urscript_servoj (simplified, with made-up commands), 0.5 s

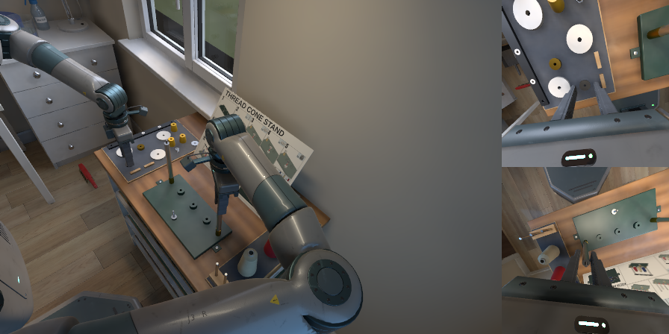R joints 89 28 -85 109 -89 94 106, 552 -79 174, 0 0 -100, 41 91 0, 25. L joints 95 66 -115 125 -101 72 -124, 458 359 41, 0 0 -100, -9 -100 0, 43. Torso joints 655. Base. Camera 269 -418 798, 52 46 -72, 75 -64 13
right: servoj([1.5592, 0.4803, -1.4872, 1.9036, -1.5602, 1.6438, 1.8460])
right: rq_move(204)
left: servoj([1.6527, 1.1527, -2.0138, 2.1897, -1.7656, 1.2556, -2.1720])
left: rq_move(170)
set_torso([0.655])
set_base([0.000, 0.000, 0.0000])

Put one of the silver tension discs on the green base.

right: servoj([1.5587, 0.4814, -1.4854, 1.9056, -1.5627, 1.6433, 0.5286])
left: servoj([1.6125, 1.1442, -2.0243, 2.1754, -1.8093, 1.2225, -2.1617])
set_base([0.000, 0.000, 0.0006])
